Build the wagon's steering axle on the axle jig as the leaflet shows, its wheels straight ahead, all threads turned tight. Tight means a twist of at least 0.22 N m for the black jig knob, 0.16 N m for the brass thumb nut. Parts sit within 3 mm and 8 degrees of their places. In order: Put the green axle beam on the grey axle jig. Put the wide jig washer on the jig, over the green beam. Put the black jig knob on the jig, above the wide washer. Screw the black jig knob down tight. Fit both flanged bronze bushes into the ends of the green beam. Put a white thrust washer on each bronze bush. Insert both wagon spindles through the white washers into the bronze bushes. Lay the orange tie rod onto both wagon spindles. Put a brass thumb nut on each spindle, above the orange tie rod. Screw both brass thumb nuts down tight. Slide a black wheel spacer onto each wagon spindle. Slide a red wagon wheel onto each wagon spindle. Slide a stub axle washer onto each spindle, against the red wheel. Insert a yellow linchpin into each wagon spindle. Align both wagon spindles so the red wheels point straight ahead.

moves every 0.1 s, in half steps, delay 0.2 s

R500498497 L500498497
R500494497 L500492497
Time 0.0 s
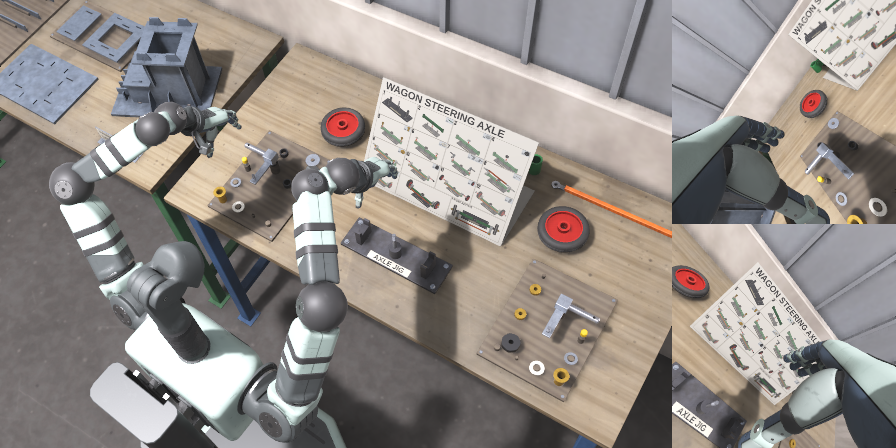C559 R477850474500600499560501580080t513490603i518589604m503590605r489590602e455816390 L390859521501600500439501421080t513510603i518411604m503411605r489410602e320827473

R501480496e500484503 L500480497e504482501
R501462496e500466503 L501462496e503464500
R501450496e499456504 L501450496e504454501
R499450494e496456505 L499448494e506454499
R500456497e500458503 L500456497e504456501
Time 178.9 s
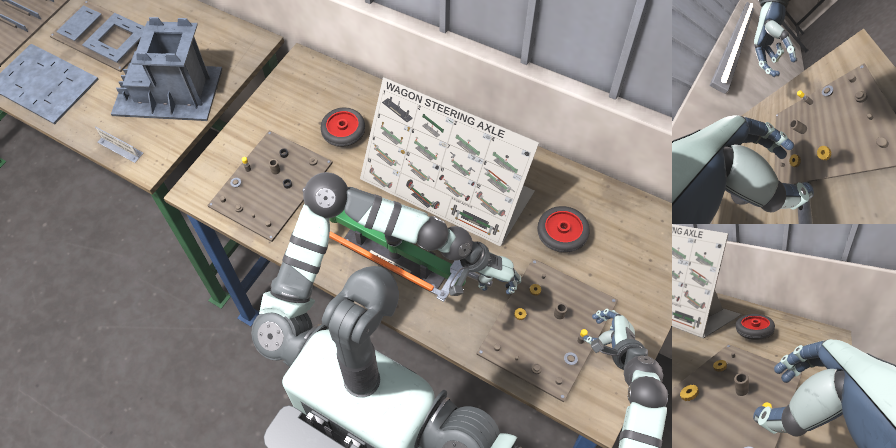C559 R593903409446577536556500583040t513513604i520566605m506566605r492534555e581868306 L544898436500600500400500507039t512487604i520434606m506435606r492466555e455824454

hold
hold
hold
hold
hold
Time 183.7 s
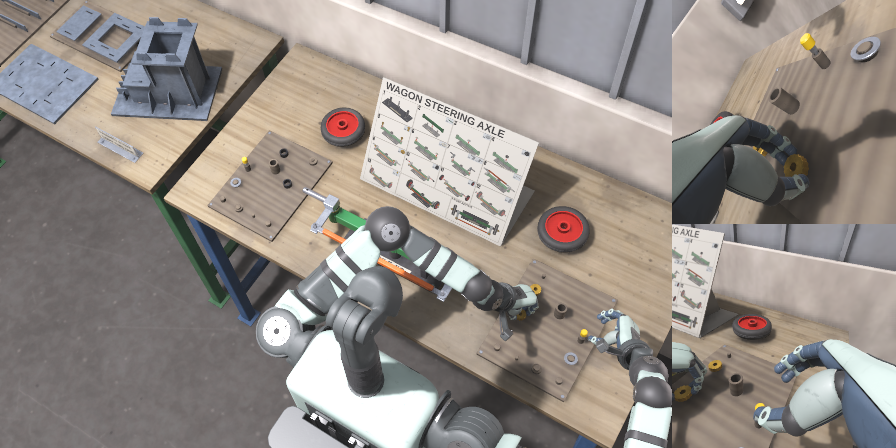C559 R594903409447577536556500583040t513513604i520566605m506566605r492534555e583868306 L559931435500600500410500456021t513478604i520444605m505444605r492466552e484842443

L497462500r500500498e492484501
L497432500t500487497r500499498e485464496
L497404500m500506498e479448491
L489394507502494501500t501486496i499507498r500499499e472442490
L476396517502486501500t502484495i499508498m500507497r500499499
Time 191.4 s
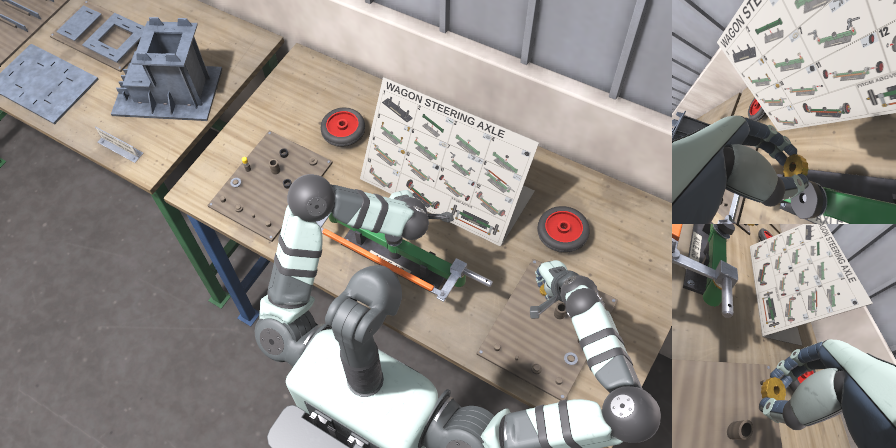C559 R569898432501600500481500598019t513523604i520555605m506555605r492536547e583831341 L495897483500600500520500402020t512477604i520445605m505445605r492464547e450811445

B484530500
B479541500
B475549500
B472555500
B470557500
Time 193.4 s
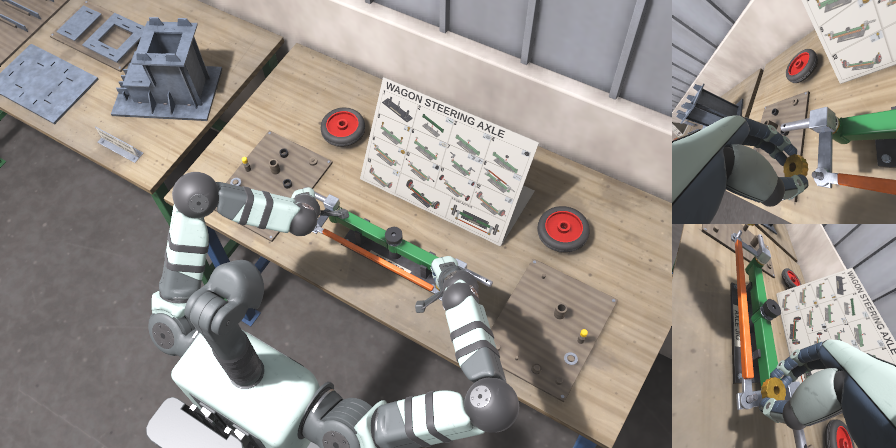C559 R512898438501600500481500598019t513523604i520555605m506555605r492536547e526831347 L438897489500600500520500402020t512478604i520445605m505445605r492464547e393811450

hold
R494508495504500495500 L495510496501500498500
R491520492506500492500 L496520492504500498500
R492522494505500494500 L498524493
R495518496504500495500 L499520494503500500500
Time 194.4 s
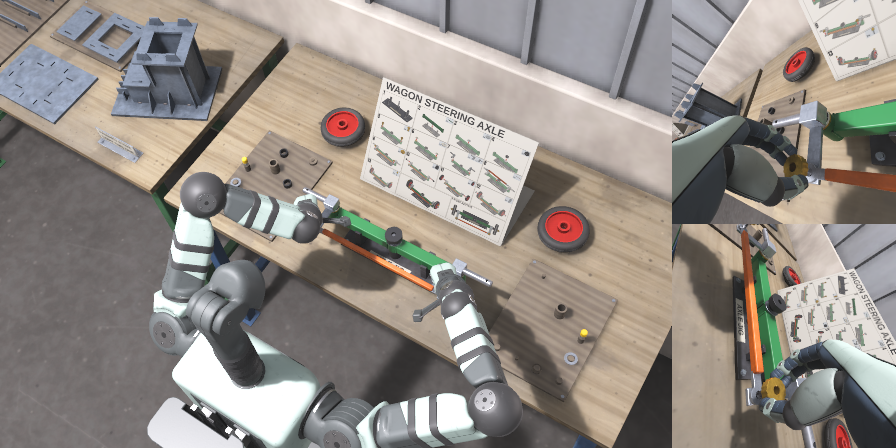C559 R512903437505600504481497598019t513523604i520555605m506555605r492536547e527833345 L439902488500600502520502402020t512478604i520445605m505445605r492464547e396813451

hold
R499502502 L496502502
R499506504 L495506503
R501506506 L495506503
R502506504 L493506502
R500506500 L494506501
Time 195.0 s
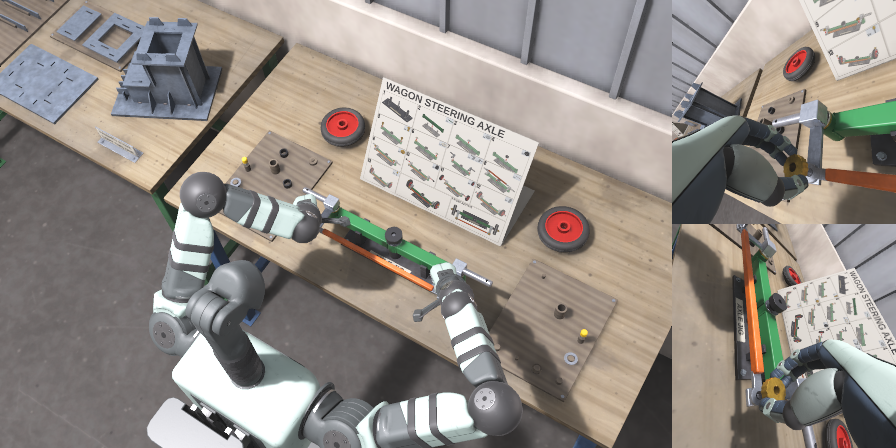C559 R512904437505600504481497598019t513523604i520555605m506555605r492536547e528833346 L438903489500600503520502402020t512478604i520445605m505445605r492464547e396813452

R498506499 L496508499
R497504497 L498506499
R496504499 L498504499
L498502499
hold
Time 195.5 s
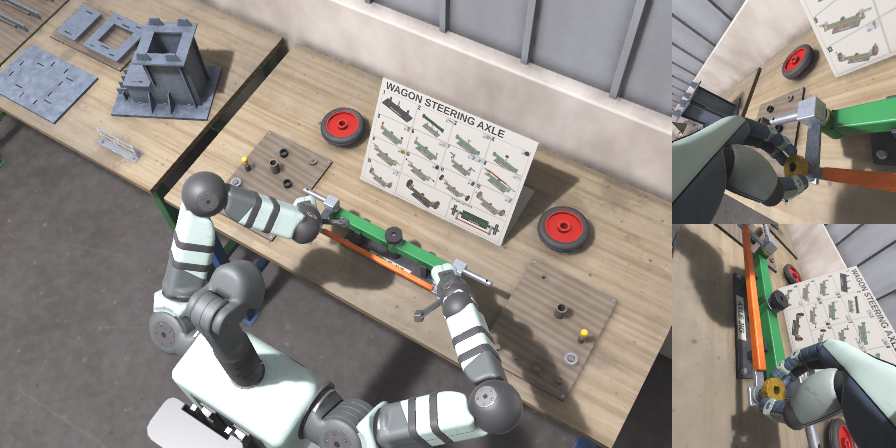C559 R512905438505600504481497598019t513523604i520555605m506555605r492536547e528834347 L438904489500600502520502402020t512478604i520445605m505445605r492464547e396814453

hold
R498498499
hold
hold
hold
L497498497
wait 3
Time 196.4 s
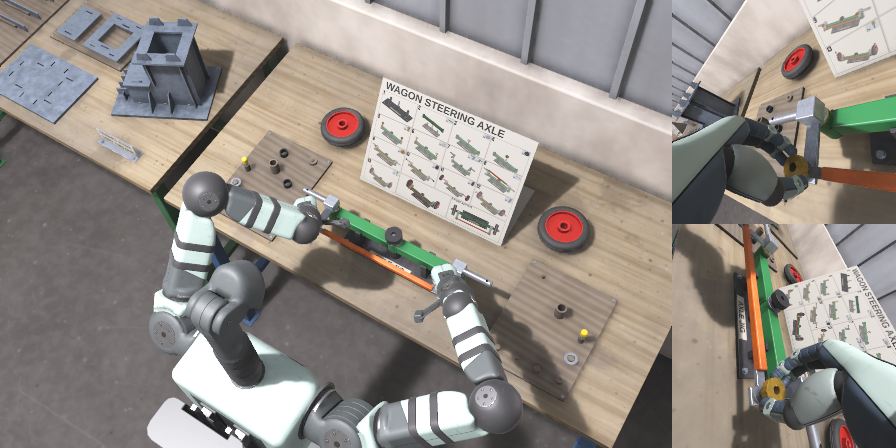C559 R512906438505600504481497598019t513523604i520555605m506555605r492536547e528834347 L438905489500600502520502402020t512478604i520445605m505445605r492464547e396814453

R498502499500500503500 L496502499500500497500
R498504499499500504500 L496504499501500496500
R498504499499500504500 L497504497503500497500
hold
L498500499
hold
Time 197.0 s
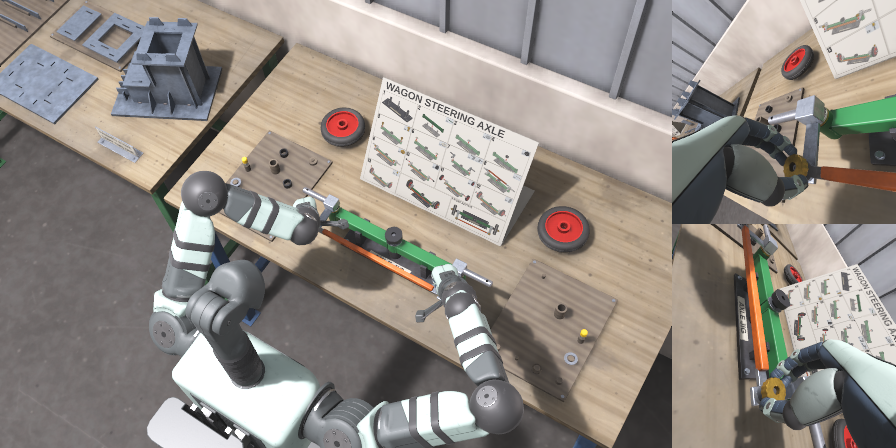C559 R512907438502600504481497598019t513523604i520555605m506555605r492536547e528835347 L438905489502600504520503402020t512478604i520445605m505445604r492464547e396815453

R497498497500508500500 L497500500500508500500
R496498499500544503500 L497500500500546500500
R496498499500584503500 L496500499500586503500
R494498501500602503500 L496500499502602501500
R494498501502600504500e451442592 L494500501502600501500e380512527
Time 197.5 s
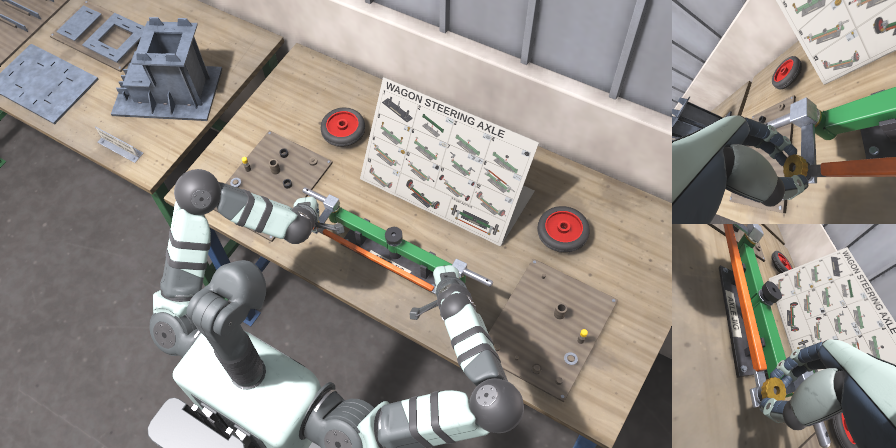C559 R513907437502600503501497600019t512523604i520555605m506556606r492536547e528834348 L438905489502600503498503400020t512478604i520445605m504445604r492464547e392814454

R494498501503598503500 L494500501502598501500e401506507
R497498497502598504500 L497498497503600503500t501484495m501506498e415512503
R497498497502600504500 L498498499502602504500
R497500497501606506500e394472615 L498498499502608504500
R497500497502612504500e380476606 L498498499503612503500
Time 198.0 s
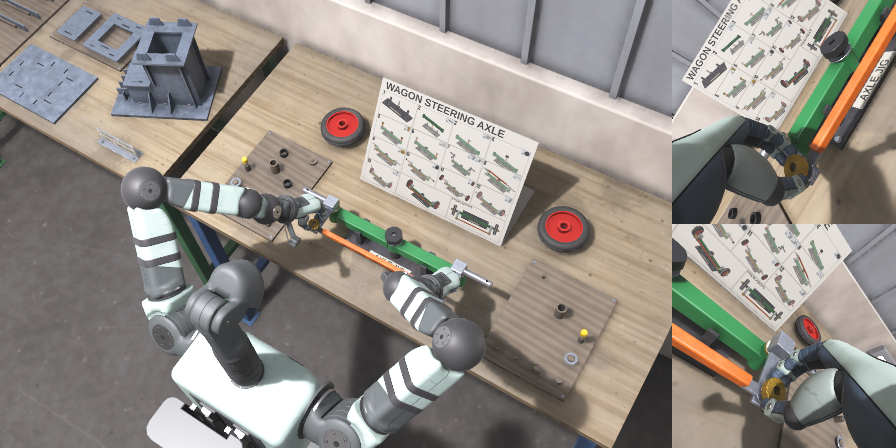C559 R512907438502600504579496561019t512523604i520555605m506556606r492536547e514820370 L438906489503600503421504439020t512478604i520445605m505445604r492464547e365815458

R498500496502614504500e383492593 L497498497503614503500
R499500494502616504500e400512581 L500498497503614503500
R499500494501614506500e425530573 L501498496502614504500
R502502494501612506500e443544567 L501498496502614504500
R502502494502612504500e457556563 L501498496502614504500
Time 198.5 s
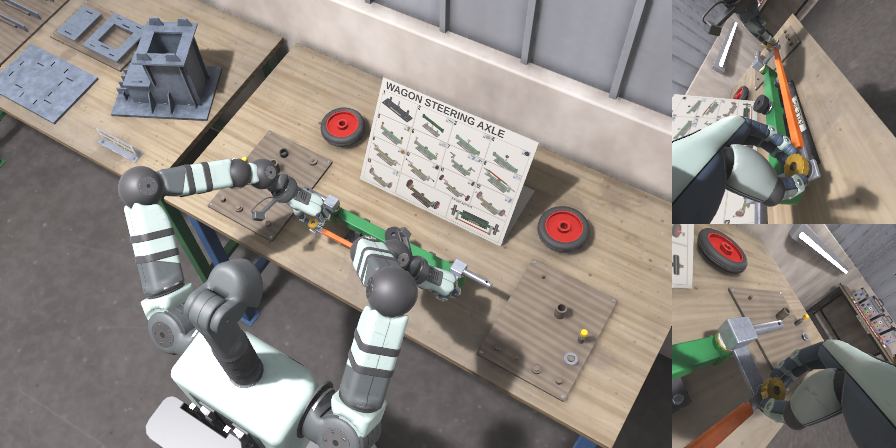C559 R512907438503600504594499465019t512523604i520555605m506556606r492536547e487816394 L438906489503600503406502534020t512477604i520445605m506445605r492464547e360823464

R501500493502612504500e466562558 L501498496503614505500
R501502493503612505500e477564551 L501498496503612505500
R501502493503612505500e494560539 L501498496502612504500
R501502493502612504500e518552525 L501498496502612504500
R501502493502592504500 L501498496502592504500
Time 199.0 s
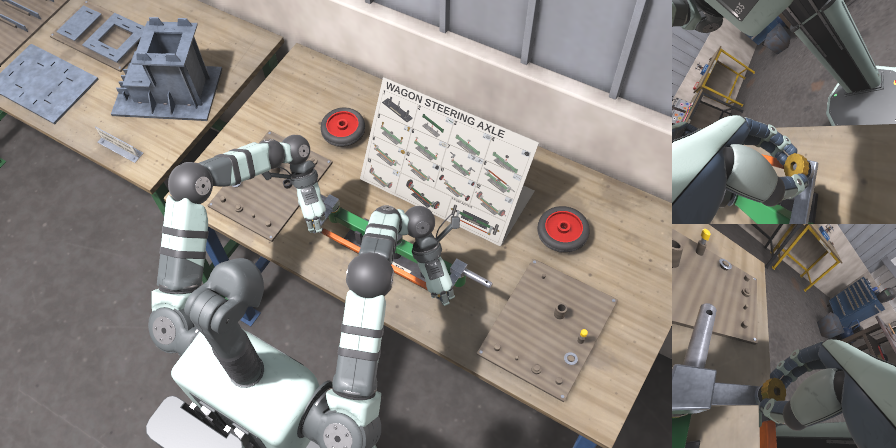C559 R512907438503600504520503402019t512522604i520554605m506555605r492536547e476828409 L438906489503600503480497598020t512477604i520445605m506445605r492464547e385826467

R501500493500548503500 L501498496500550503500
R499500494500514503500t504517495m499491496
L497498497
hold
R499502494500500500500t502512497i499496499m500494498 Lt500490497i499506498m500505498
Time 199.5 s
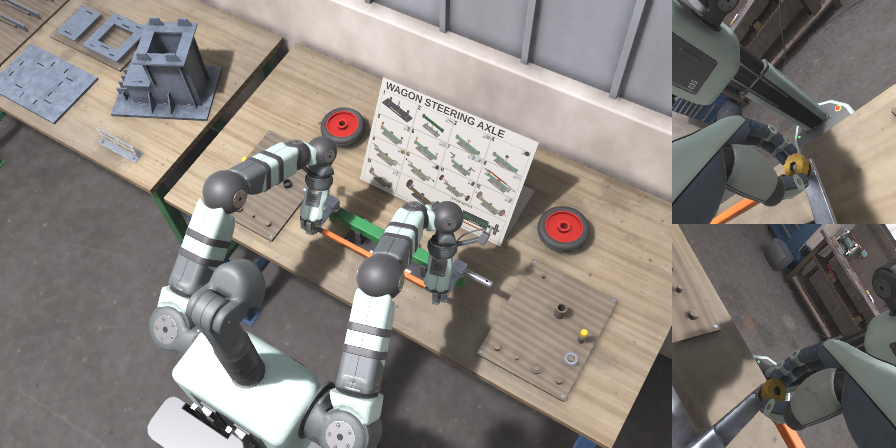C559 R512907438502600503468504405019t512522604i520554605m505555605r492536547e480835412 L438906489503600503533497595020t512477604i520445605m506445605r492464547e402828462

Rt500504500i500499500m500498500 Lt500497500i500502500m500501500
Rt499500500i500501500m500501500 Lt500501500i500499500m500499500
Rt499500500
Rt500500499i500501500m500501500 Li500499500m500499500
Rt500500499i500501500m500502500 Lt500501500i500499500m500499500
Rt500497500i500504500m500504500 Lt500503500i500496500m500497500
Rt500493500i500508500m500508500r500499503 Lt500508500i500492500m500492500r500501503
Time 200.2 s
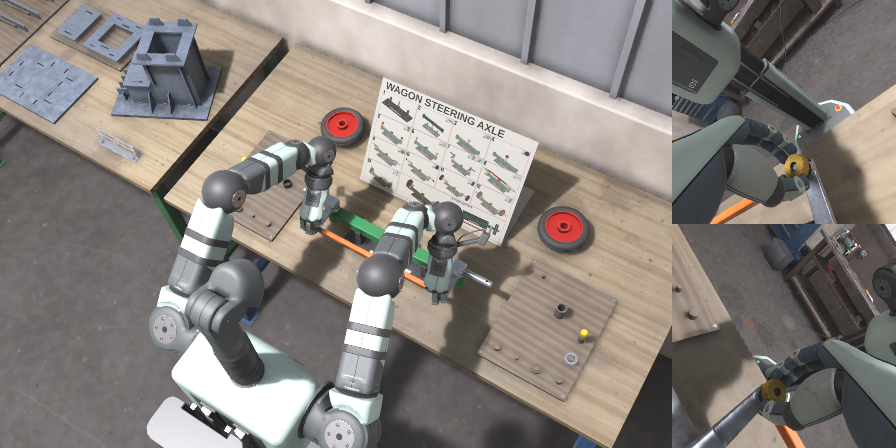C559 R512907438502600503468504405023t512520605i520555605m505556605r492536547e481836412 L438906489503600503532497595023t512479604i520443605m506443605r492464547e402828462

Rt501491500i500509500m500508500r500499504 Lm500492500r500502505
Rt501495500i500507500r500499504 Lr500502506
Rr500499505 Lr500501505
Rr500499505
R498498496500490500500 L500498497501492498500r500500502
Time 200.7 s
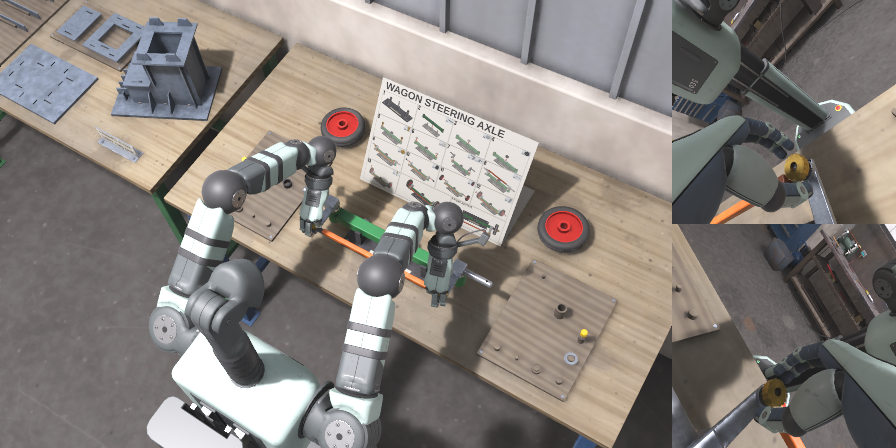C559 R512907438502600503468504405039t513512604i520564605m505565605r492535550e481836412 L438906489503600503532497595038t512486604i520435605m506435605r492466552e402828462

R497498497500454497500 L500498497501460498500
R497496497500416497500 L498496496500428497500r500500501
R496494499498396496500 L495496496498412496500
R494494498498394496500 L494496498498410496500
R497496497498394496500 L498496496500410497500
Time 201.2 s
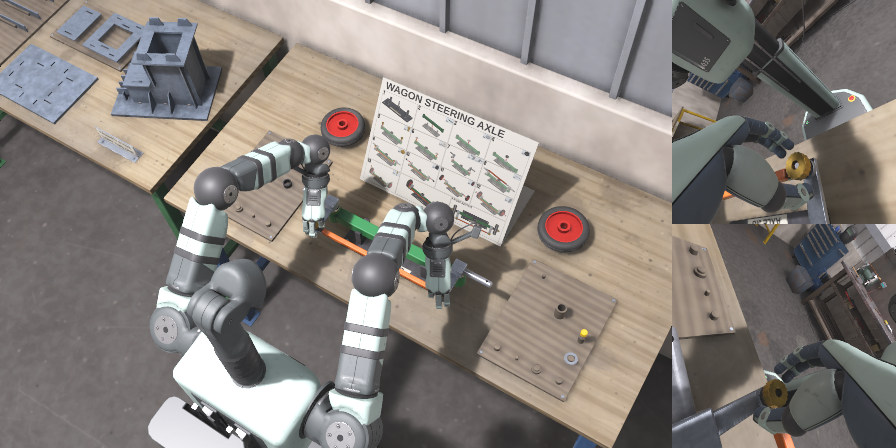C559 R512907438502600504498504400040t513513604i520565605m505566605r492534555e477832411 L438906489503600503506496600040t512487604i520435605m506434605r492466555e395827464

R500496497500394497500 L503494497500410497500
R501498498500394497500e502448453 L503494497500410497500
R500498497499396494500 L501496498498410496500
R501498498499394494500 L501498498498410496500
R498496499501394496500 L501498498498410496500
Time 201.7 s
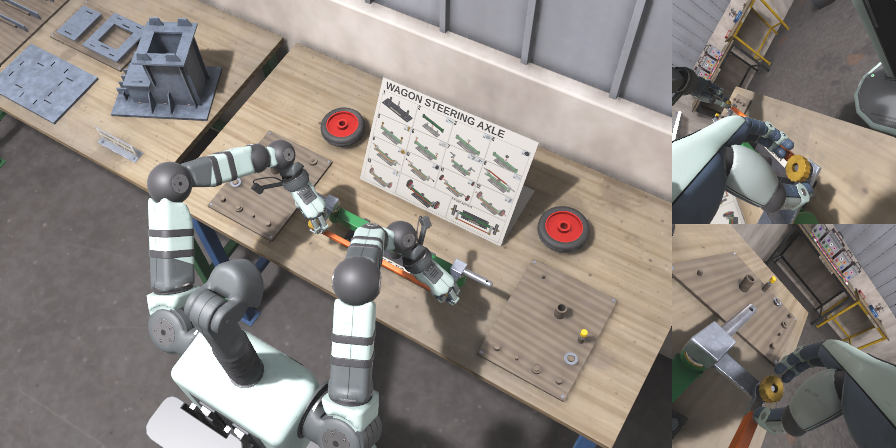C559 R512906438502600503581500442040t513513604i520565605m505566605r492534555e472816400 L438905489503600504431499573040t512487604i520435605m506434605r492466555e372824466

R498498499500396497500 L500498497500410497500e449496487
R501498498498396496500 L503498497500410497500
R503498497499396494500 L503500497500410497500
R503498497501396496500 L503500500498410499500
R503498497500396497500e611504415 L503498500500412497500
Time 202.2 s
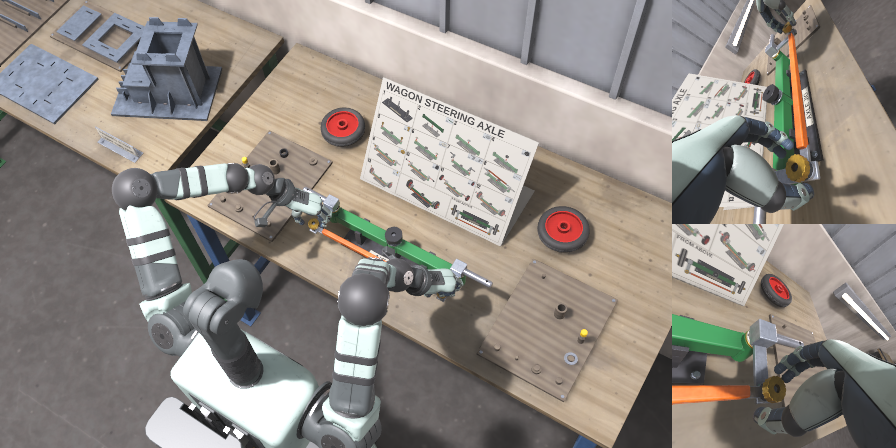C559 R512906438502600503594497533040t513513604i520565605m505566605r492534555e476805386 L437905489503600503400503500040t512487604i520435605m506434605r492466555e356822463

R504498498499398494500 L501498498500414497500
R504500498499396494500 L501498498500412497500
R501500498498396493500 L501498498498410496500
R501500498498394493500 L501500498498408496500
R500498497499392494500 L498500499498408496500e617484461
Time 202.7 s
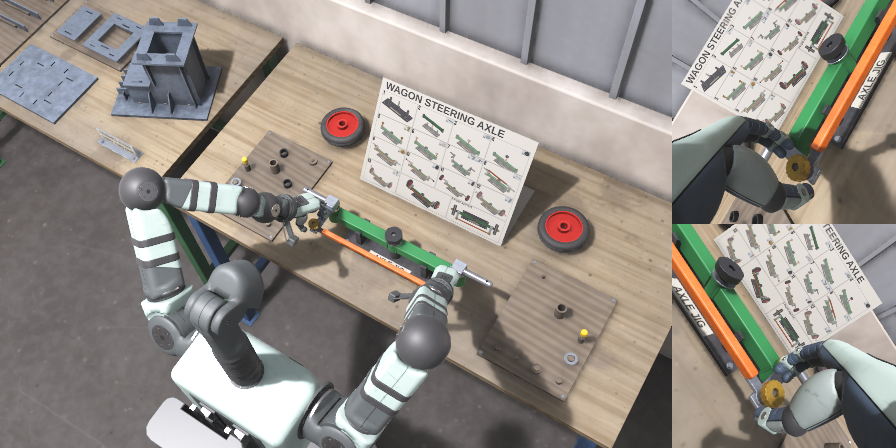C559 R512906438502600503530496595040t513513604i520565605m505566605r492534555e501807365 L438905489502600504430504429040t512487604i520435605m506434605r492466555e366813457

R498498499498392496500 L498498499500408497500
R498500499498394496500 L498498499500408497500
R497500500498394493500 L497500500498410496500
R496500499499394494500 L497502500498410496500
R496500499498394496500 L497502500500410497500
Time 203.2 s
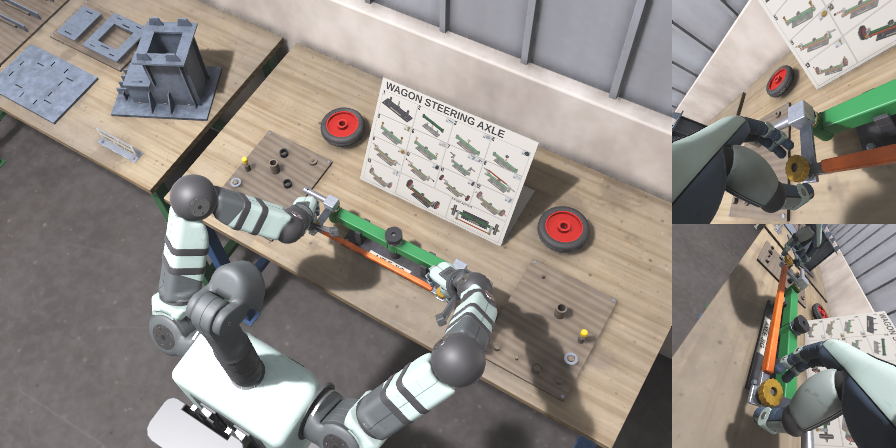C559 R512906438502600504439498579040t513513604i520565605m505566605r492534555e513816363 L438905489502600504504503400040t512487604i520435605m506434605r492466555e395809447

R495502496497394495500 L498502499500410497500
R497504497497394495500 L498502499498410496500e565542493
R494504498497394495500 L496502499498410496500e564544488
R494502498497394495500 L496500499500410497500e563550486
R495500496498402496500 L497500497500418497500e557550487
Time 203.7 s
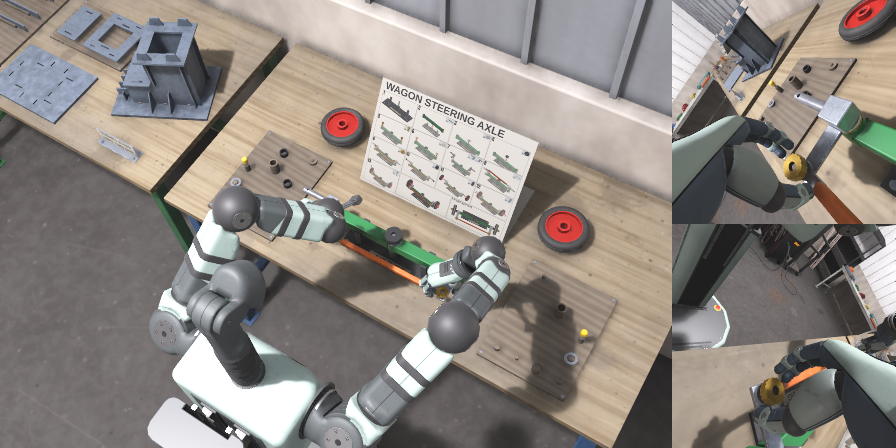C559 R513907438503600504400503495040t513513604i520565605m505566605r492534555e512825382 L438905489503600503576500435040t512487604i520435605m506434605r492466555e413818444

R497500497498436499500 L500500497500448497500
R497500497498476499500 L497498497498480499500
hold
hold
hold
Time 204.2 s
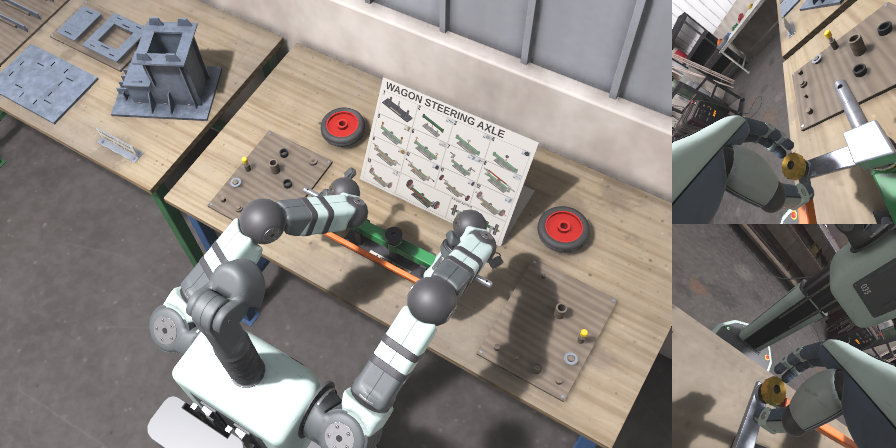C559 R512907438502600503425504434040t513513604i520565605m505566605r492534555e504829395 L438906489503600504599498486040t512487604i520435605m506434605r492466555e423826442

hold
L497502500
L496502499
L496500499
hold
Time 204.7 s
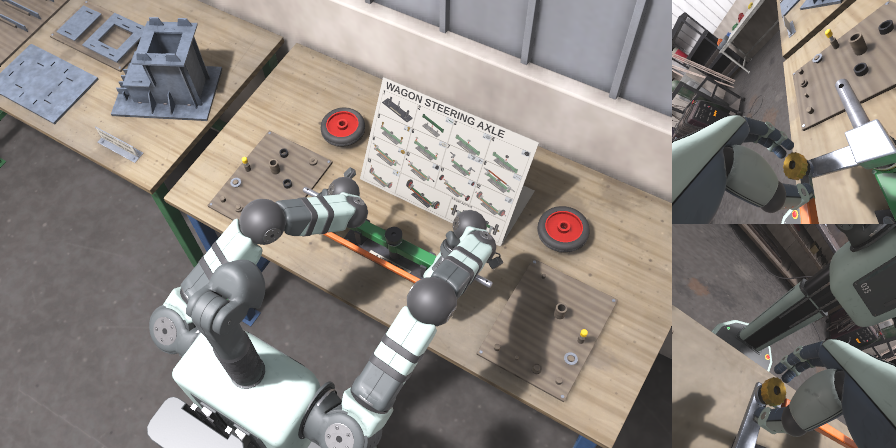C559 R512907438502600503425504434040t513513604i520565605m505566605r492534555e504829395 L438906489503600503599498486040t512487604i520435605m506434605r492466555e423826442

hold
hold
R498496499 L494500498
L493502499
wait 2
L497500497
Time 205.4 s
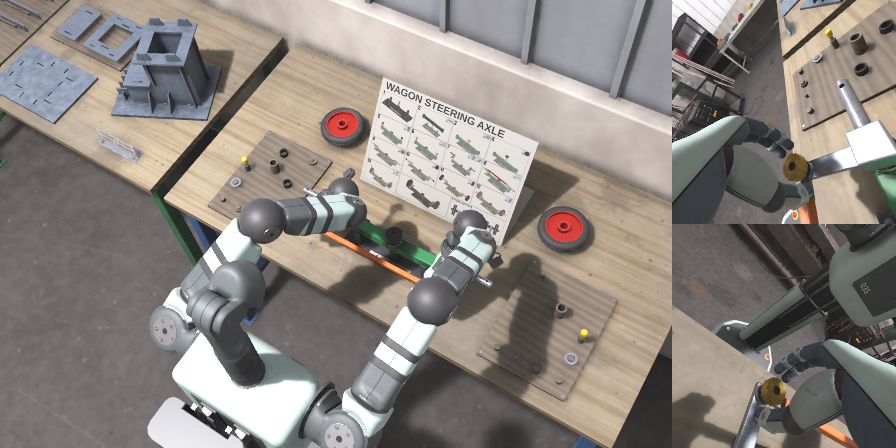C559 R512907438502600503425504434040t513513604i520565605m505566605r492534555e504829395 L438906489503600503599498486040t512487604i520435605m506434605r492466555e423826442

hold
Rt500502500i500498500m500498500 Lt501498500i500502500m500502500
Rt500505500i500495500m500495500 Lt501495500i500505500m500505500
Rt500505500m500495500
Rt500505500i500495500m500495500 Lt500496500i500505500m500505500
Rt500504500i500495500m500495500 Lt500496500i500505500m500505500
Rt500504500i500495500m500495500 Li500505500m500505500
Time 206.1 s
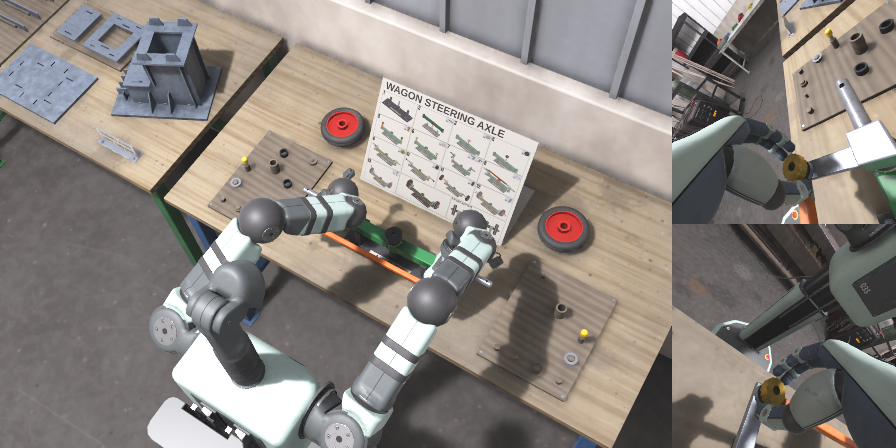C559 R512907438502600503425504434032t513517604i520561605m505561605r492534555e504829395 L437906489503600503599498486032t513483604i520439605m506438605r492466555e423826442

Rt500504500i500495500m500495500 Lt500496500i500505500m500505500
Rt500504500i500495500m500495500 Lt500496500i500505500m500505500
Rt500499500i500495500m500495500 Lt500499500i499505500m500503500
Rt500503499i499499499m500498499 Lt500497499i499502499
R498498499t500511498i499496499m500496498r500500499 Lt501490498i499504499m499504498r500500498
Rt501518495i499494498m500494497r500500497 Lt501483496i499506498m499507497
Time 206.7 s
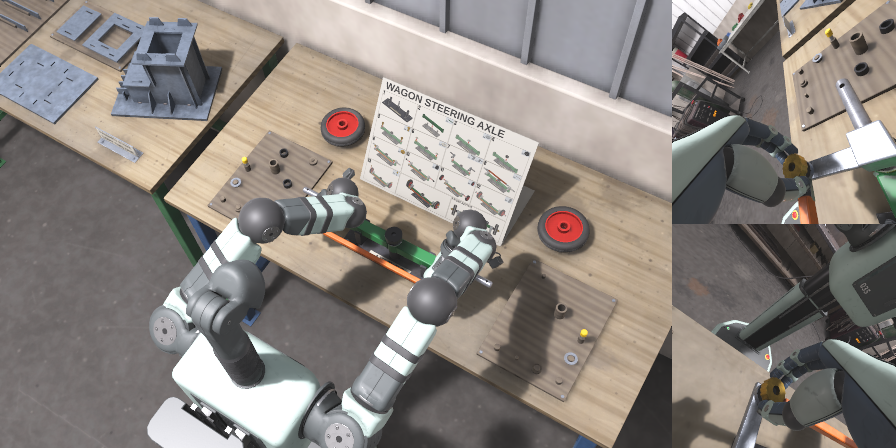C559 R512907438502600503425504434022t513519605i521555606m505555606r492534555e504829395 L437906489503600503599498486022t513480605i521445606m506444606r492466555e423826442

R498498499502506501500t501518495i499492498m500493497 L497498497502506501500t501482496i499507498r500500497
R497498497502540501500t502518495i499490497m499491496 L496498499500544503500t501482495i499509497m500509497
R497498497502578501500t502517495i498490497r500500498 L494500498502586504500r500500498
R498496496502598504500r500500498 L494498498502608504500r500500498
R498496499503602505500t503517495r500500498 L496500499500612503500r500500498
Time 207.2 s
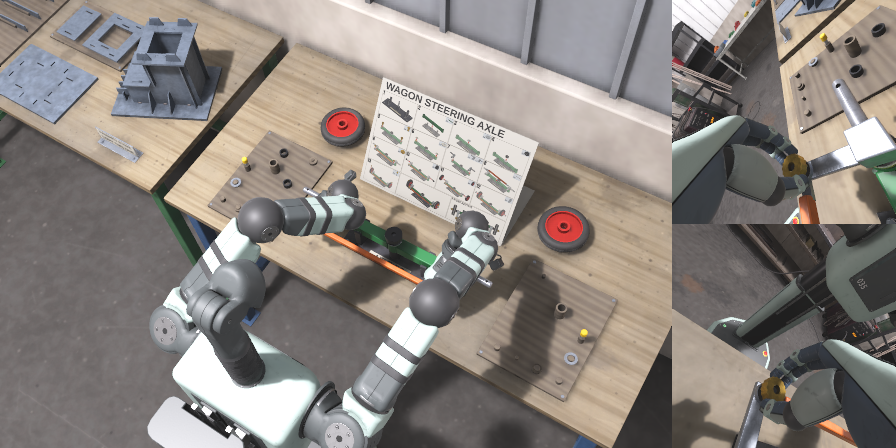C559 R512907438502600504418504443020t512522604i520555605m505555605r492534552e506829393 L437906489502600503597499474020t513478604i520446605m505445605r492466553e421824442

R498498499502604504500 L496500499500612503500
R498496499502604504500t504517495r500500498e523472424 L496500499500612503500r500500498
R498496499502602504500 L496500499500612503500t500484496i498508498m500507498r500500498
R498496499502602504500 L497500497500614503500t500483495i498509498m500508497
R498496499502600504500t504517495r500501498 L497500497500610503500r500499498
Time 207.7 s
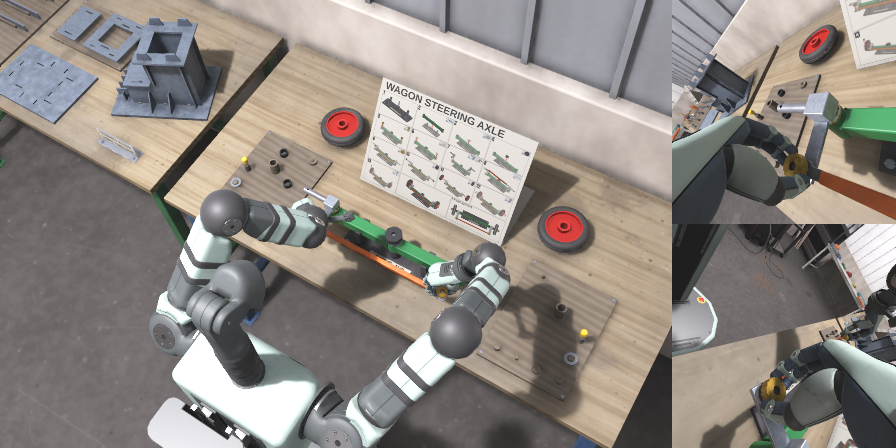C559 R512907438502600504404501529019t511522604i520554605m504554605r492534550e514822375 L437906489502600503530502405019t514478604i521446605m505446605r492466550e406809439

R498496499502594504500 L496500499500604503500i499511497e390502547
R497496497502592504500 L496500499500602503500t499484495m499509496
R497496497503592503500 L496500499500604503500
R497496497503594503500r500501500 L496500499500608503500r500499499
R496496499502598504500 L494500498500610503500
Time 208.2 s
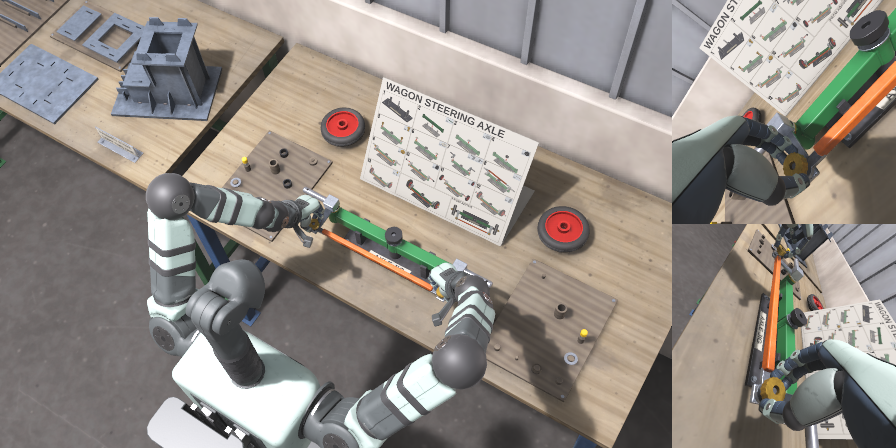C559 R513907438502600503461498592019t513522604i520554605m504554605r492535547e513815360 L438906489502600503439504421019t513478604i521445606m506445606r492465547e379807448

R496496499502600504500 L497498497502612504500
R497496497502598504500 L497498497502612504500
R497496497502596504500 L497498497500610503500
R497498497502600504500 L497498497500612503500
R497498497502602504500 L497498497502614504500t502485495i498508497m500507497
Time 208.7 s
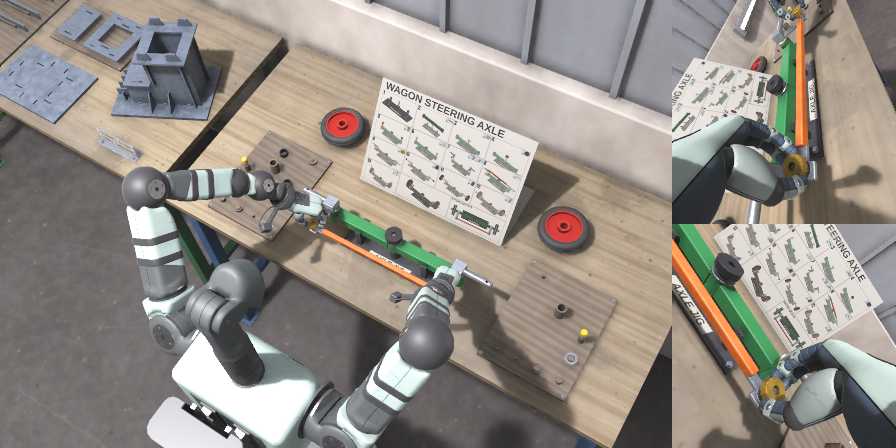C559 R513907438502600504546496589019t513522604i520555605m504554605r492536547e498806368 L438906489502600504400502506019t512478604i521446606m505446605r492464547e366816459

R497498497501602506500e428518578 L498498496502614504500t502483495i498509497m500508497
R500500497501602506500 L499498494501614506500t501488497i498507498m500506498
R501500496502602504500 L499498494501614506500m500505498
R501498496502602504500 L499498494502612504500
R504498495502604504500t501517495m501493498 L499498494502612504500i499507498
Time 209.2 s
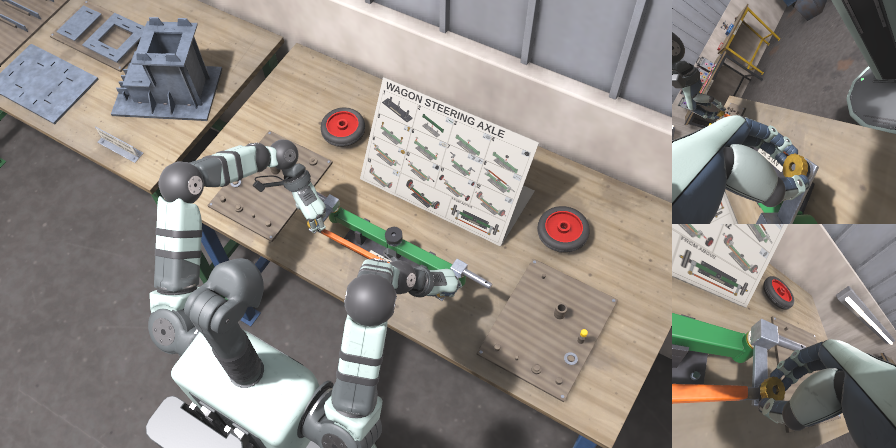C559 R512907438502600504598498518019t513522604i520555605m504553605r492536547e476807388 L437907489503600503453498588020t513479604i520446605m505446605r492464546e383824466

R501498496500580503500 L501498496502588504500
R501498496500542500500 L501498496500546503500
Lt500486496i499508498m500506498
Lt500484496
Lt499487497i499507498m500505498
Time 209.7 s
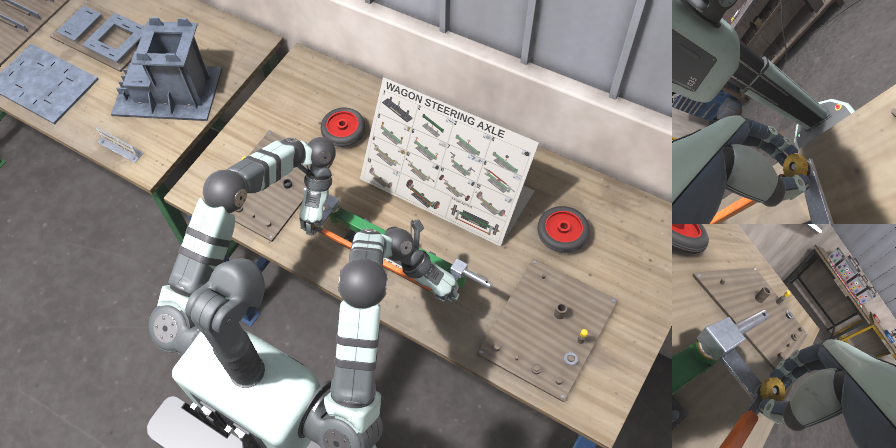C559 R512907438503600504585500447019t512522604i520554605m506554605r492536547e473816400 L438907489502600503532496595020t513479604i520446605m505446605r492464546e402830463

hold
hold
R504498495 L501496493
Rt504517495m499492497
hold
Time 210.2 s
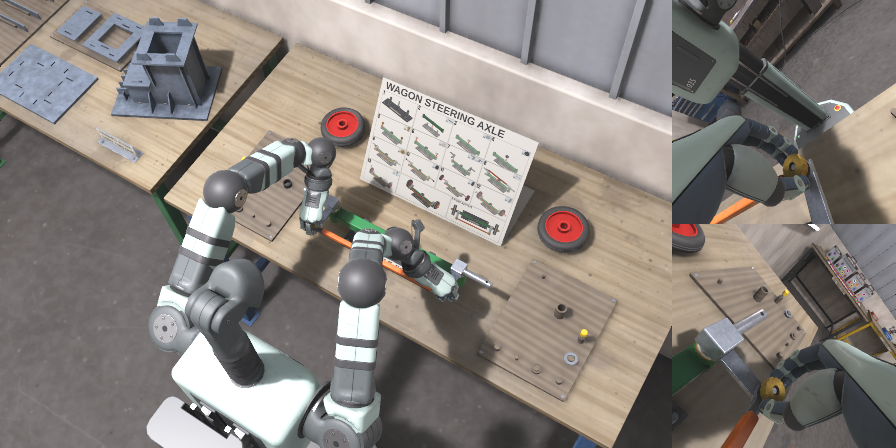C559 R512907438503600503585499447019t512522604i520554605m506554606r492536547e473816400 L437907489502600503532496595020t512479605i520446605m505446605r492464546e402830463

R501498496502500501500 Lt500485496i499507498
Lt500486496
Rt503515496i499492497m500494497 Lt500487496i499506498
Rt501506499i500497499m500497499 Lt500495499i500503499m500502499
Rt499500500i500501500m500501500 Lt500501500i500499500m500499500
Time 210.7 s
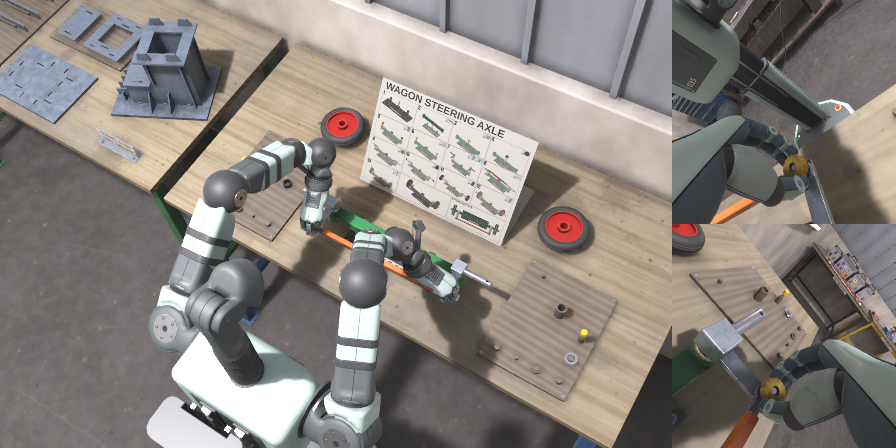C559 R513907438502600504585500447019t513522604i520554605m505553605r492536547e474815399 L438907489502600503532496595020t512479605i520446605m505446605r492464546e402830463

Rt500499500
Ri500501500m500501500 Li500499500m500499500
Rt500500499i500501500m500501500 Lt500501500i500499500m500499500
Rt500498500i500502500m500503500 Lt500502500i500497500m500497500
Rt500495500i500506500m500507500r500499502 Lt500505500i500493500m500493500r500501502
Rt500491500i500509500m500510500r500499504 Lt500507500i500490500m500490500r500501504
Rt500494500r500498505 Lt500505500r500502507
Rt500498500r500499505 Lt500502500r500501506
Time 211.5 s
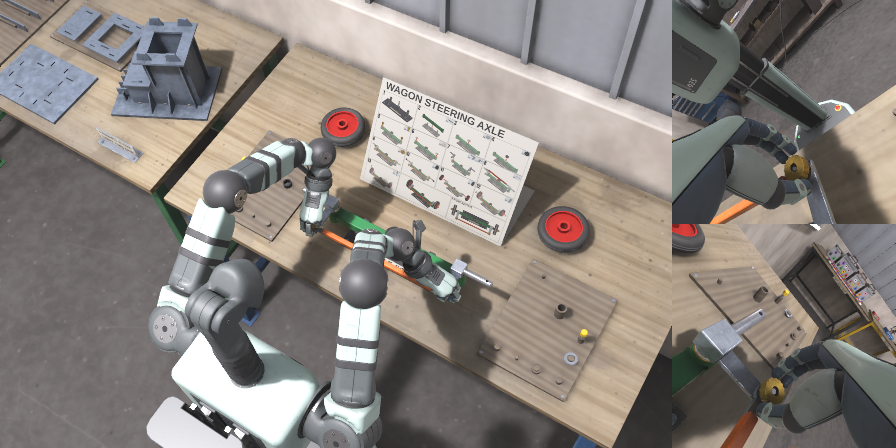C559 R513907437502600504585500447030t512517605i520559605m505559606r492535548e474815399 L438906488502600503532496595031t512484605i520441605m505441605r492465547e402830463

Rr500499504 Lr500501505
R500498497500496500500r500500503 L500498497502498501500
R500498497498464499500 L500498497501466498500
R498496499500422497500 L500496497500426497500
R497494497499396494500 L498494496498400496500
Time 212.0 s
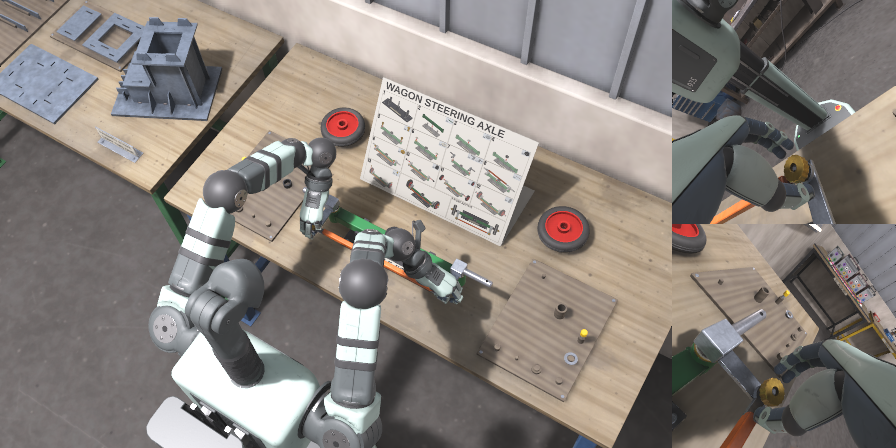C559 R513907438502600504587500450040t512513605i520565605m505566606r492534555e474815399 L438906489502600504529496595040t512488605i520434605m505434605r492467555e402830463

R494494498499390494500 L497494495498396496500
R497496497498390496500 L498496496501394496500
R500496497498390496500 L501496498500394497500e413472493
R503496497499392494500 L501496498500398497500
R503496497501396496500 L501496498498404496500
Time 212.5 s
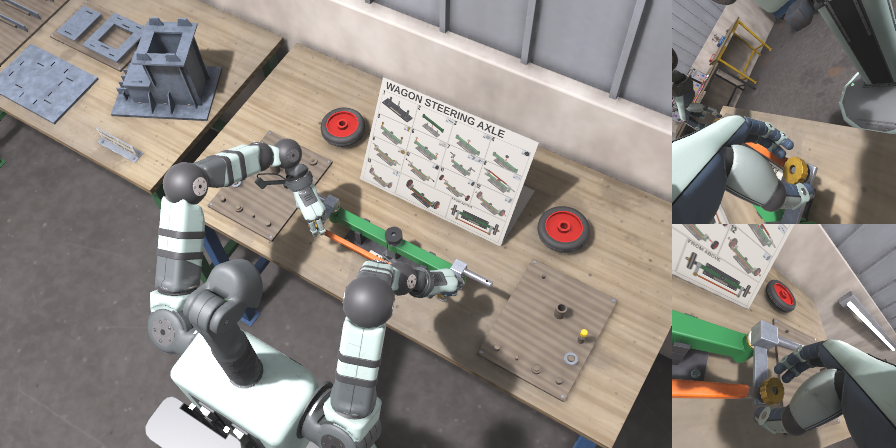C559 R512906437502600503592497540040t512513605i520565605m505566606r492534555e477805386 L437906488502600504444498583040t512487605i520434605m505434605r492467555e383823465

R503496497499398494500 L501496498501404496500
R503498497499400494500 L501498498501404496500
R504500498499398494500 L501498498500402497500
R501500498497392495500 L500498500498400496500
R501500498498388493500 L500498500500398497500
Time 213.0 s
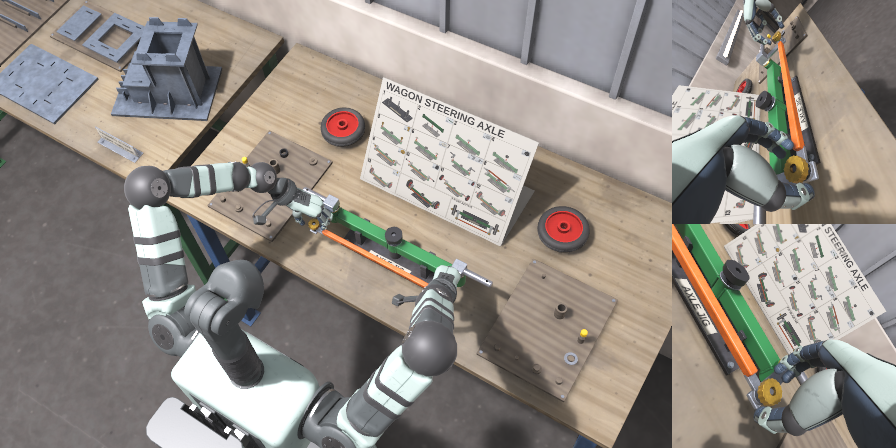C559 R513906437502600504523496597040t512513605i520565605m505566606r492534555e501807364 L438905488502600504400502509040t512487605i520434605m505434605r492467555e366816460

R500500500499388494500 L499500502500394497500
R498500499499390494500 L500500500501394496500
R500500497498390496500 L500500500501396496500
R500502497497392495500 L500500500498400496500
R497502497497392495500 L500500500498396496500
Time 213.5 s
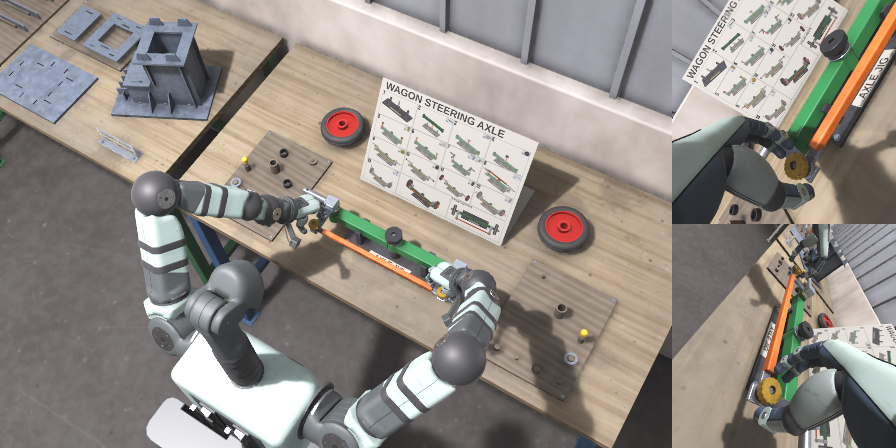C559 R513906438503600504431499572040t512513605i520565605m505566606r492534555e514816363 L438905488502600504433504426040t512487605i520434605m505434605r492467555e374807450

R494502498498390496500 L498502499501394496500
R495502496498390496500 L497502500501394496500
R497502497498388493500 L497502500499394494500
R496502499498390493500 L497500500499394494500
R496502499497406495500 L497500497500410497500
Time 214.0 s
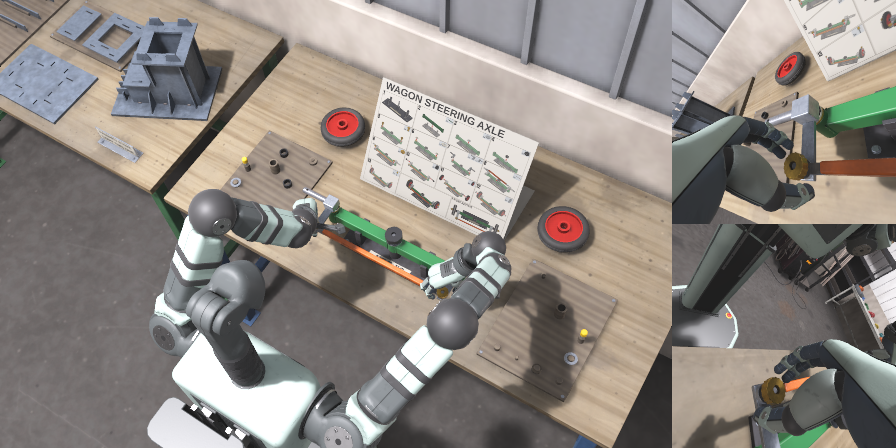C559 R513907437502600504402503481040t512513605i520565605m505566606r492534555e512825383 L438906488502600504520503402040t512487605i520434605m505434605r492467555e403807437

R496500499497448497500 L498500496500448497500
R497498497500484500500 L498500496500484500500
hold
hold
hold
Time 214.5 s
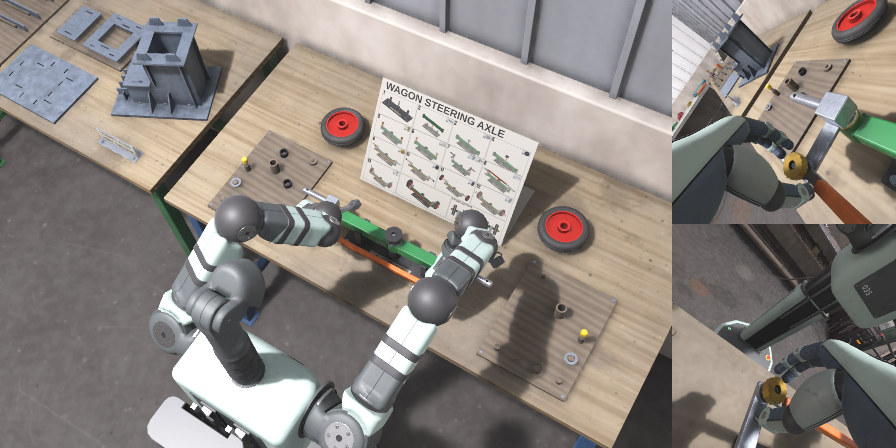C559 R513907438502600504426504433040t512513605i520565605m505566606r492534555e504830395 L438906488502600504566501425040t512488605i520434605m505434605r492467555e414813436

L497500503
R494500501 L496500505
R494500501 L497500503
Lt501499500
L497500500
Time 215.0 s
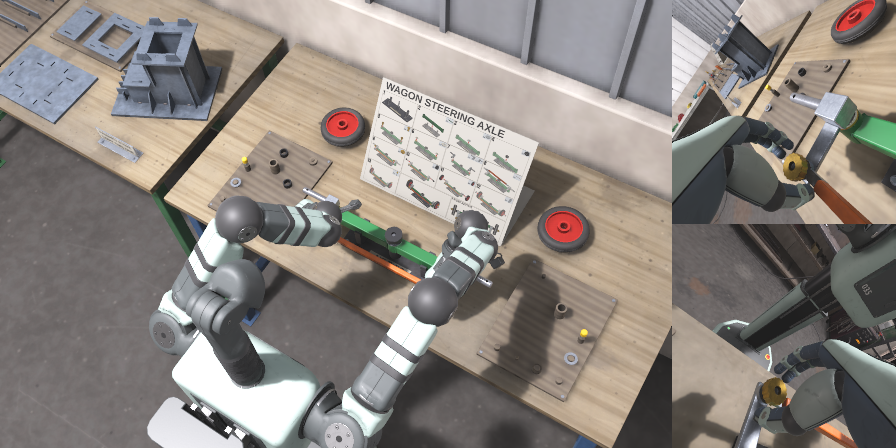C559 R513907438502600504425504434040t512513605i520565605m505566606r492534555e504830395 L438906489502600504566502425041t512488605i520434605m505434605r492467555e415814436

hold
hold
Rt500504500i500496500m500496500 Lt501495500i500504500m500503500
Rt500505500i500495500m500494500 Li500505500m500505500
Rt500505500i500495500 Lt501494500i500505500
Rt500505500i500495500m500494500 Lt501495500i500505500m500505500
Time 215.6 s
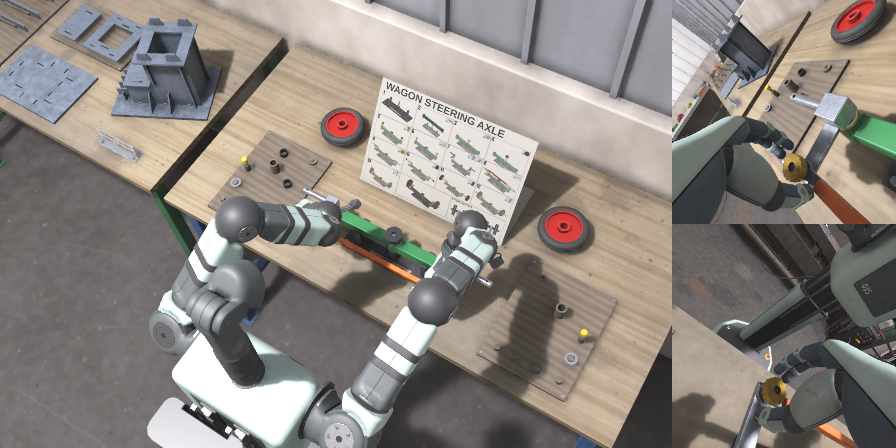C559 R513907438502600504425504434037t513514605i520564605m505564606r492534555e504830395 L438906489502600504565502424038t511487605i520436605m505435605r492467555e415814437

Rt500504500i500495500m500494500 Lt502494500i500505500m500505500
Rt500504500i500495500m500494500 Li500505500m500505500
Rt500504500i500495500m500494500 Lt502494500i500506500m500505500
Rt500505500i500495500m500499499 Lt501494500i500506500m500505500
Rt500503499i499498499m500497498 Lt500499500i500506500m500505500
